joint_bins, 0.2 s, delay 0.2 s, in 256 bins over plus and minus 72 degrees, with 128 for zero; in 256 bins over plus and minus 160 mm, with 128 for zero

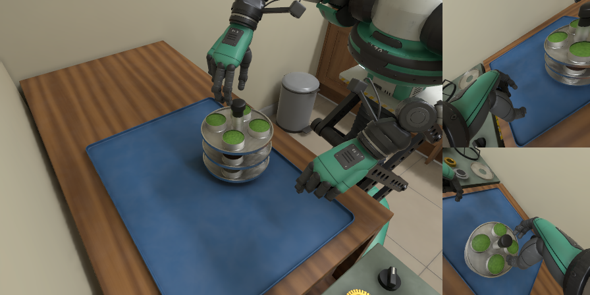R joints 108 38 -86 103 77 -69 40, 536 -28 1043, -1 -1 -100, 87 49 -1, 50, tips 15 14 124, 24 79 125, 6 79 125, -10 40 65, -21 39 59. L joints 125 76 -123 129 65 -50 67, 471 202 935, -1 -25 -97, -100 0 1, 31, tips 15 -15 124, 15 -79 125, 6 -43 74, -9 -40 66, -21 -39 60. Torso joints 228. Camera 814 461 1410, -32 -64 -69, -89 45 -1

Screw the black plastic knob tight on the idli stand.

133 132 127 129 125 120 141 133 128 128 128 128 128 128 128 128 128 128 128 128 128 128 128 128 128 128 128 129 128 128 84 128 128 128 128 128 128 128 128 128 128 128 128 128 128 128 127
